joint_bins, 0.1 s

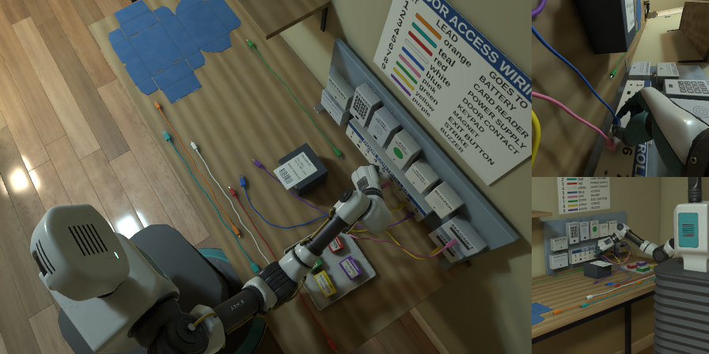R joints 44 6 78 38 -72 -91, 701 -195 65, 69 -11 -72, 20 98 3, 4, tips 15 34 123, 16 61 125, 7 45 62, -10 43 55, -22 42 51. Torso joints 316. Base. Camera 203 -315 1216, 22 29 -93, 72 -69 -5

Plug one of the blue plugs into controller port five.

130 128 125 128 128 126 0 129 130 127 128 126 127 128 128 128 128 128 128 128 128 128 128 128 128 128
